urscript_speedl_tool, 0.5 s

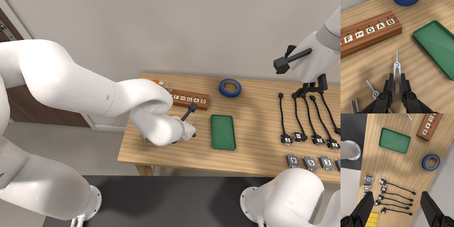R 376 399 389, -8 100 5, -18 -7 98, 89. L 67 641 365, 35 78 51, 79 4 -61, 14. Camera 1495, 0 83 56, 100 0 0

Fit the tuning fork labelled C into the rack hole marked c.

speedl(in_tool([0.000, 0.000, 0.000, 0.00, 0.00, 0.00]), a=5) # right
rq_move(0) # right
speedl(in_tool([0.071, -0.056, -0.065, 0.06, -0.09, 0.63]), a=5) # left
rq_move(255) # left
